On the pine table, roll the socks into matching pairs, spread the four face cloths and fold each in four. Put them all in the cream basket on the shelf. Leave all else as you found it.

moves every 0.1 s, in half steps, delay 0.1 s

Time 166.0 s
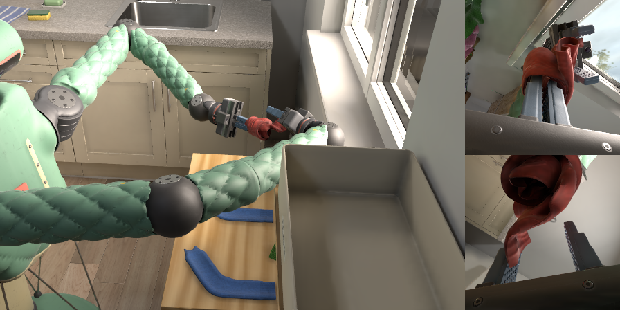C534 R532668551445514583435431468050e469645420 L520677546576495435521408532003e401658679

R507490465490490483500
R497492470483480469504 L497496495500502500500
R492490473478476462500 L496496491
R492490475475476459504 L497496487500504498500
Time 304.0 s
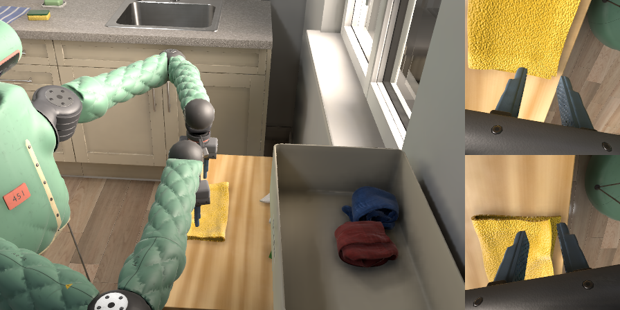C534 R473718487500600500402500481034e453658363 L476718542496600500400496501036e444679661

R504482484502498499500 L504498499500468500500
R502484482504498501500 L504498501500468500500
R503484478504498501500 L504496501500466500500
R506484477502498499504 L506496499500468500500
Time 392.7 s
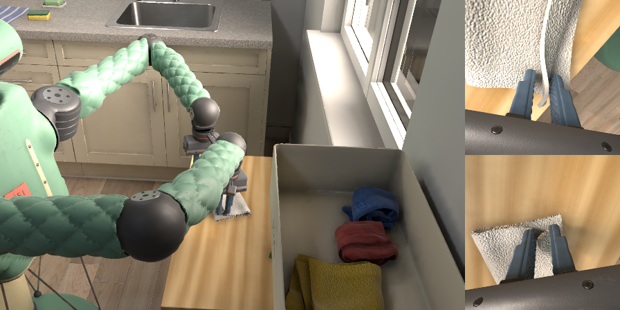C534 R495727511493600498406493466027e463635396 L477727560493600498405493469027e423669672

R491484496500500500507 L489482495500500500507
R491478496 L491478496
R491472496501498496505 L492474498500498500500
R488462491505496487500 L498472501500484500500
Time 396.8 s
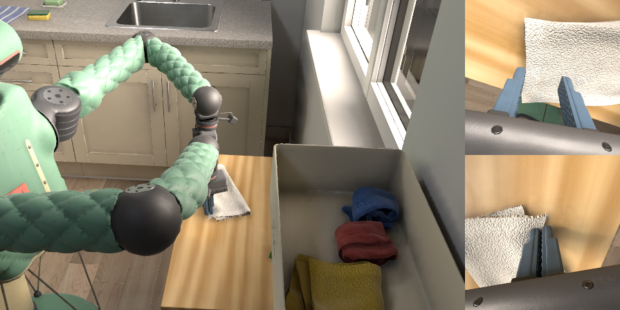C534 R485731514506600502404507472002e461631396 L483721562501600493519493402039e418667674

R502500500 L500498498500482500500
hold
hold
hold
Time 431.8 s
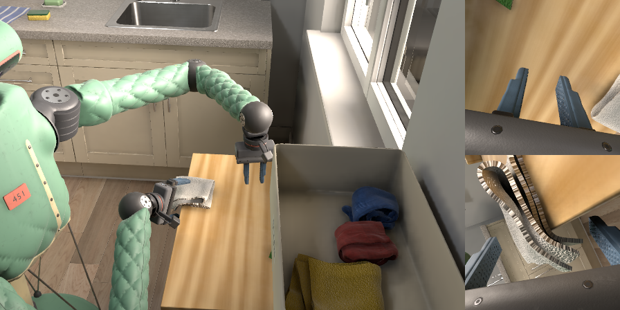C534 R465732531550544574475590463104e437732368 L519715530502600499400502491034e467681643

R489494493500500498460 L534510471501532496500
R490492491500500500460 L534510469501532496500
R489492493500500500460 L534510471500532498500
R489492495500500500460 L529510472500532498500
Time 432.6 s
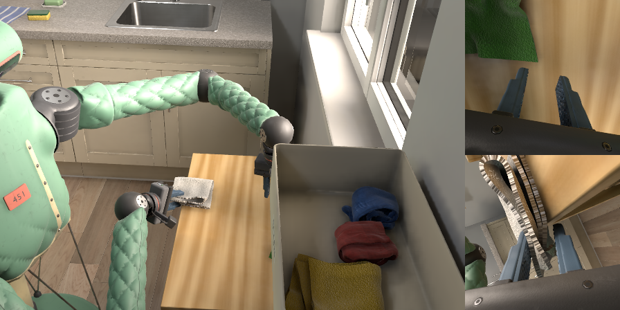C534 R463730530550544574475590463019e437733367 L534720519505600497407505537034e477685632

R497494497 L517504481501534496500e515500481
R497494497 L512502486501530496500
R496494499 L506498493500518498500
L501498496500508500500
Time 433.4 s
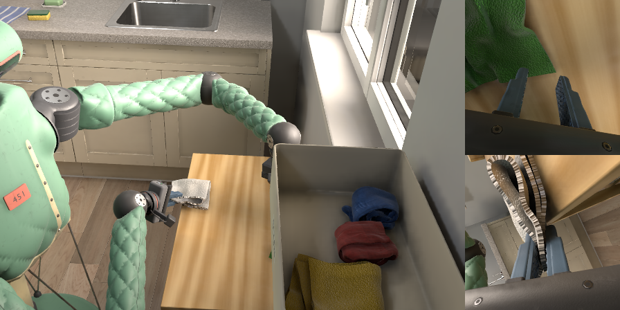C534 R462729529550545574475589463010e438730367 L538722514505600496421507561034e479685628

R504444501488500507500e549422512 L493536502500508500500
R504440499488500507500e545422511 L495530503500508500500
R506434493486500509500e543412508 L496520501
R506436485485502511500e538408503 L496514499
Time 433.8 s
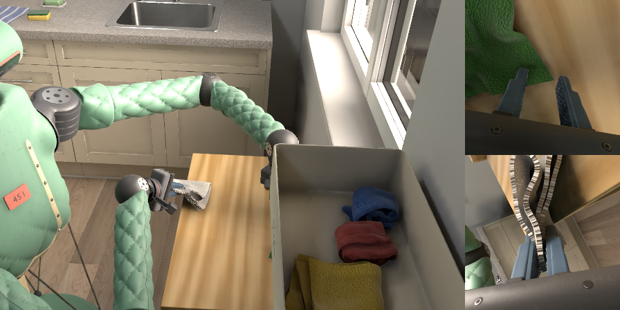C534 R464719529548552571471585457010e446718369 L537728515505600496424506565034e478687629

R508432475485502511500e528408494 L499506498
R512430468483502510500e521404489 L499502498500500500488
R514426460483502512500e514402483 L501500496
R514426458483502512500e509406480 L504500493500500500477
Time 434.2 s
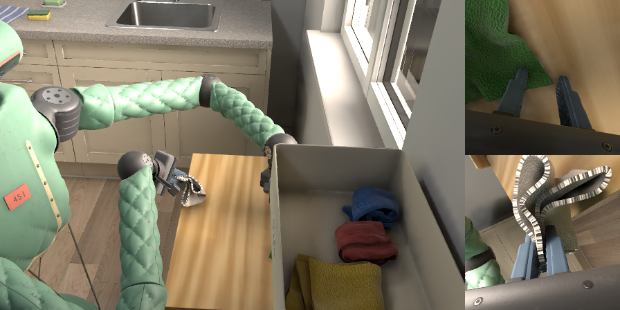C534 R466706525545563564464578449010e452699369 L537731515505600496425506566034e478688629

R513428456483502512500e503414478 L506500491
R513422454483502510500e499414479 L506500491500500500494
R514422452487504509500e492428473 L506500491500500500494
R515424454490504508500e490442475 L506502491
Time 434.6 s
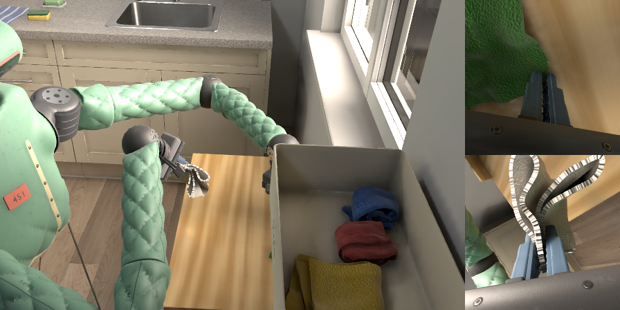C534 R469691516540573555457568441010e453679364 L539731514505600495425507566003e479688628

R514420450492502506500e485442470 L504500493
R514418450492502506500 L501498496
R515416446493504504500 L489484510
R513422448493504504500 L478468521
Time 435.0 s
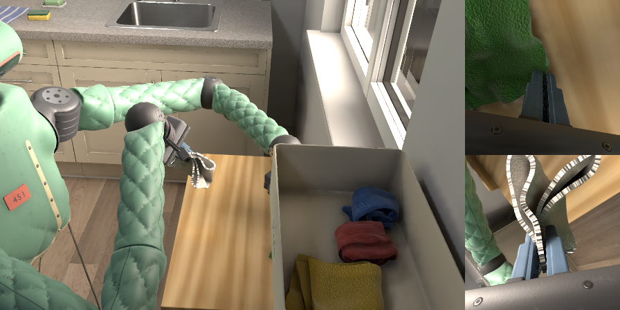C534 R472674506538578551453563438010e450666358 L540731513505600496425506566003e480688627

R506450466 L479470518
R498480489
hold
L500498500
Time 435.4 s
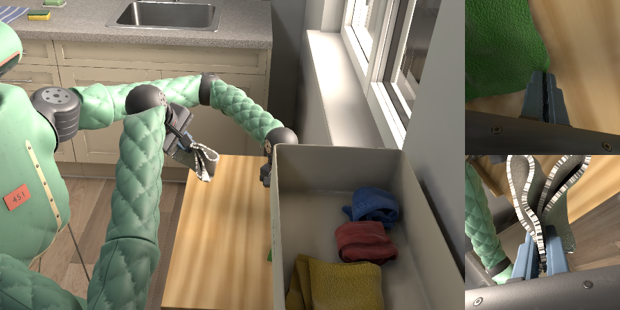C534 R474664499537580548451561437010e447659354 L537726516505600495425507566003e478687630

R499498498498500501500
R496498499
hold
L496496501
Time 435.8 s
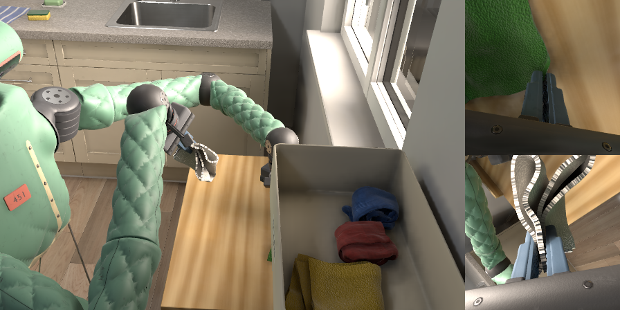C534 R475664499537580547451560437010e447659355 L537727516505600495425506566003e478687630

hold
L498496500
hold
hold
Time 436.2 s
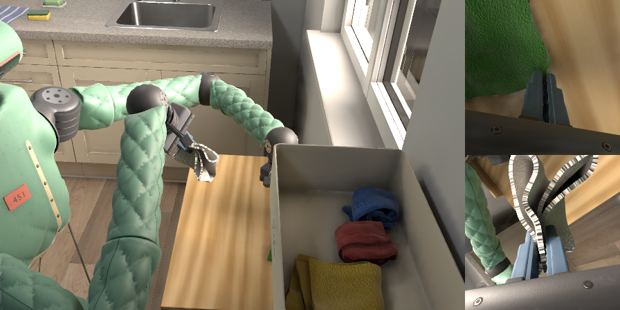C534 R475664499537580547451560437010e447659355 L537727516505600496425506566003e478687630

hold
hold
hold
hold
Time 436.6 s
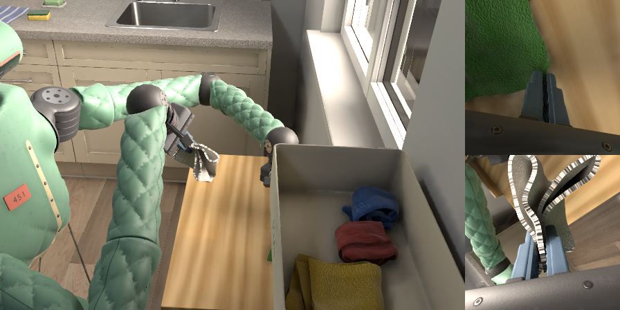C534 R475664499537580547451560437010e447659355 L537727516505600496425506566003e478687630

hold
hold
hold
hold
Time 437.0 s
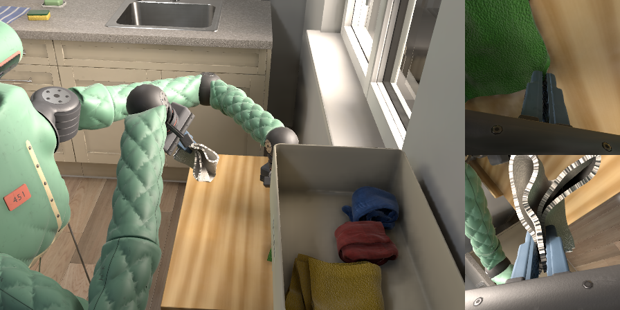C534 R475664499537580547451560437010e447659355 L537727516505600496425506566003e478687630

hold
hold
hold
hold
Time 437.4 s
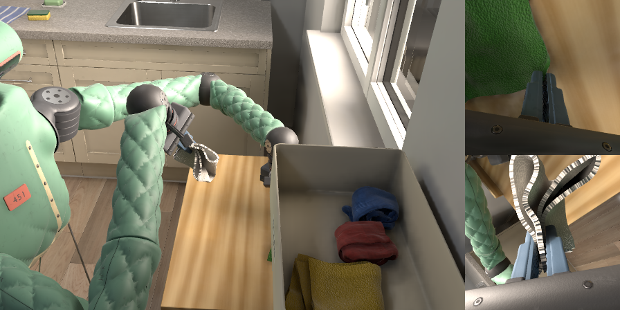C534 R475664499537580547451560437010e447659355 L537727516505600496425506566003e478687630

hold
hold
hold
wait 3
R504464474497502503500 L487486509
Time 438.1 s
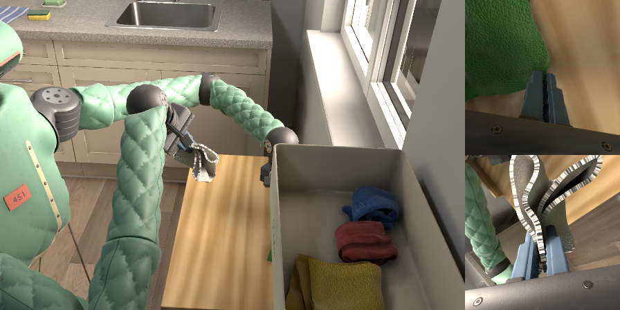C534 R475664499537580547451560437010e447659355 L537727516505600496425506566003e478687630

R512430449494504507500 L479476518
R513412439492504506500 L476468523
R512418441492504506500 L474472522
R514420442493504504500 L475476527
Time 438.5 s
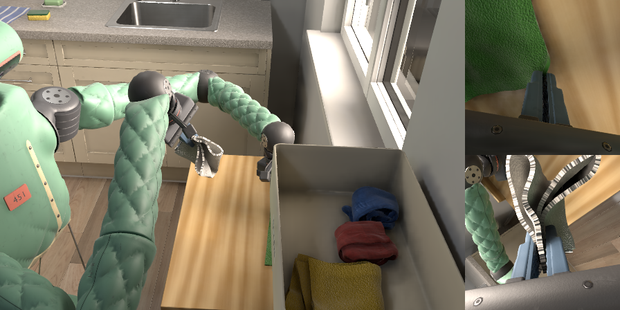C534 R477653491536582544448557436010e444653351 L534723519505600496425507566003e475685633

R515420440493502504500 L473480526
R514420442495502505500 L473482528
R514420444497504503500 L473486528
R513418448 L473490528
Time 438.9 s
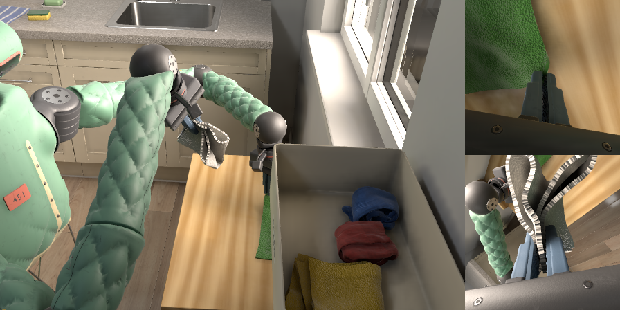C534 R481637479534585541445553435010e439644346 L529719525505600495425507566003e470683639

R513416448498502501500 L470494530502502500500
R513414448498502501500 L470496532
R511418447498504501500 L470498530
R511418447 L470498530500502502500
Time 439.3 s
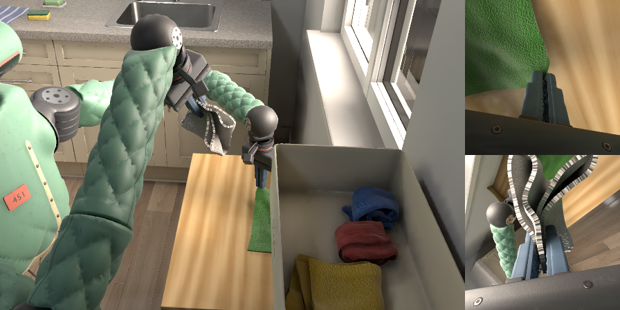C534 R484620468534585540444552436010e434637344 L523718531505600496425506566003e465682645

R513420448498502501500 L470496530
R513424446498502501500 L470496530502502500500
R514426444498504501500 L471496528502502500500e476486521
R515428440498504501500 L468496529e472488524
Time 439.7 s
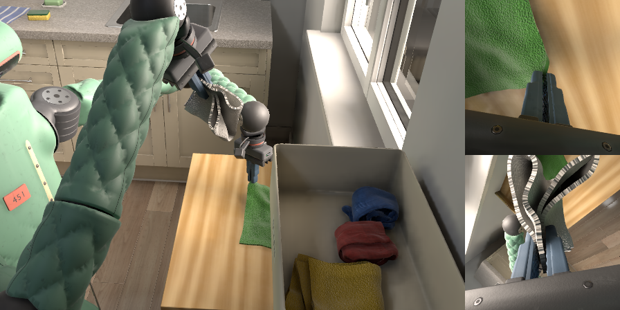C534 R487603457534586538443551436010e431630342 L517719538504600496426506567003e458680651

R515436440 L470494530
R517444438498502501500 L470498530501502502500
R522450435498504501500e485484494 L470498530
R525456430e466468486 L470496530502502500500
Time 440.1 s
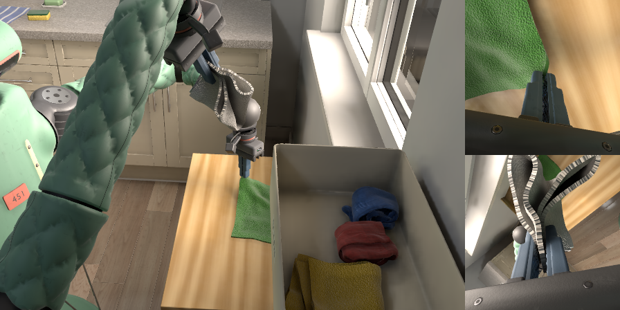C534 R491590445534587537441550436010e427624341 L511718544503600497427505568003e451677657

R527456424498502501500e466468486 L470496530
R529456414e476476490 L470494530500502500500
R535462414498500501500e473470491 L470496530
R541464409e476470496 L470498530501502502500
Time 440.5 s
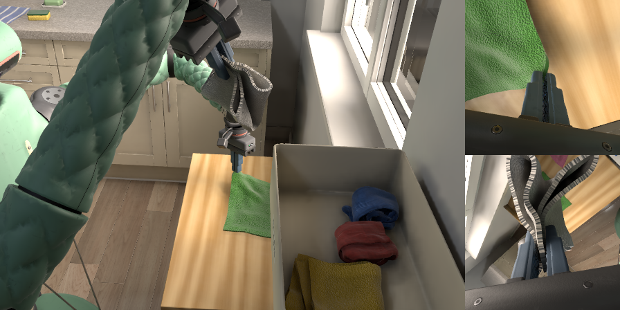C534 R497581429534587536441549436010e420618338 L505718551503600497428504569003e443675662

R544464406497502503500e487478503 L470498532
R545470406e485474504 L470500530
R547476409e486474505 L470500530502502500500
R542480411496500501500 L470500530
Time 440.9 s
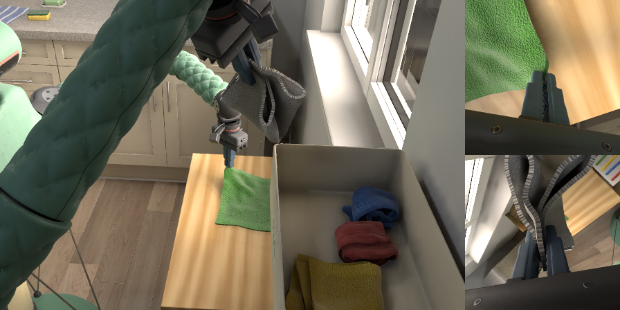C534 R507575410532588535440548436010e414611336 L499719557502600498428503569003e434672667

R544488412 L470502530
R543496418 L472504530
R545502418498502501500 L471506528500502502500
R547508419e506482518 L471508528501502502500
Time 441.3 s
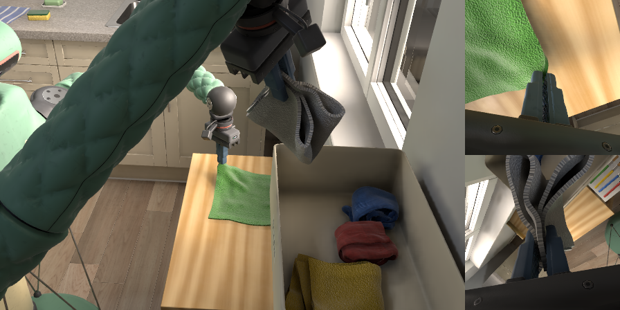C534 R517572392532588535440547435010e414609338 L494720564502600498429503570003e425669671

R549512417496502501500e507482520 L473508528
R545512416496502501500e519492523 L472508530
R546516421e532498528 L472510530502502500500
R545518426e533498533 L473512528
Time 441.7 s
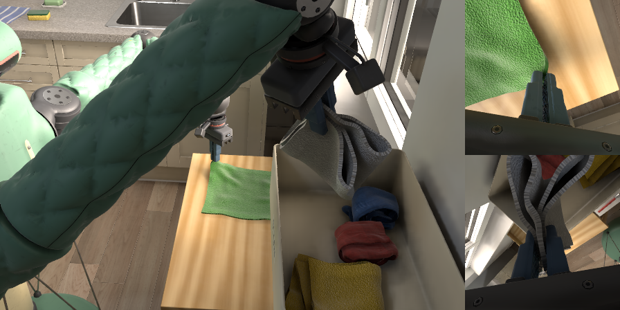C534 R529575373531589533439545435010e416606341 L487723571501600499429501571003e414665676

R541516434498500501500 L473510526
R531512448495500503500 L471510528501502502500
R522508460 L471510528
R510504478 L481506518
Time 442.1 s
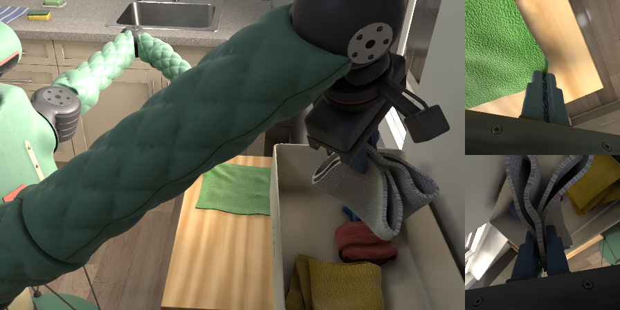C534 R537578361530590533439544435010e420606345 L483725576500600500430500572003e407663677

hold
hold
hold
hold
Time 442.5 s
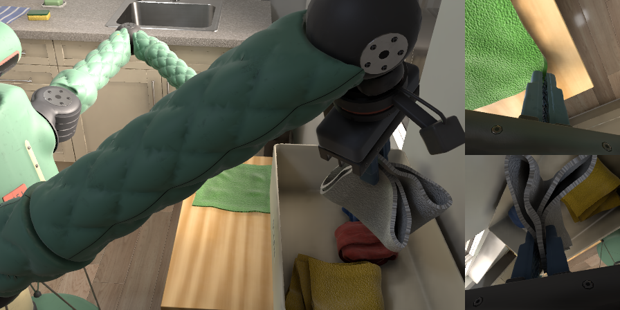C534 R538579358530590532439544434010e421605347 L480726578500600500431500572003e404662678

hold
hold
R494496499 L499498498
hold
